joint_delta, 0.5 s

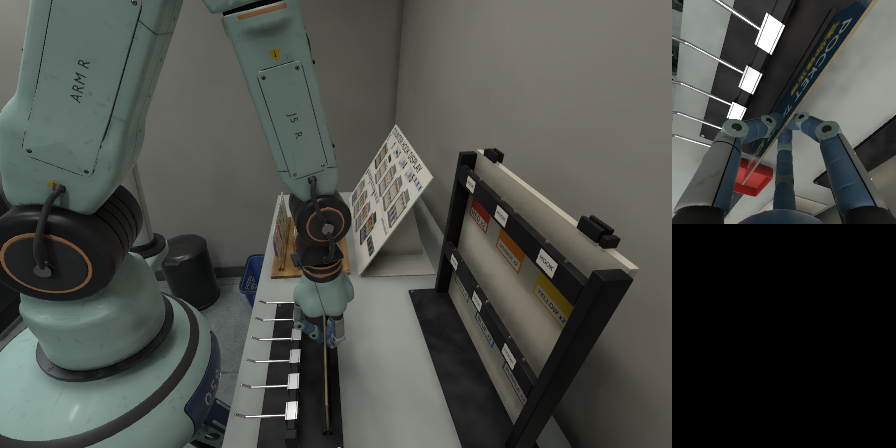R joints -7 17 144 -6 11 13, 271 37 66, 0 0 -100, 100 -1 0, 0, tips 0 -9 146, 6 4 145, -5 4 146. Torso joints 287. Base. Camera 278 -341 530, 4 85 -53, 100 -6 -2

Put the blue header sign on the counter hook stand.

R499338476533685466523t500521486i474484478m524484479 B500500500
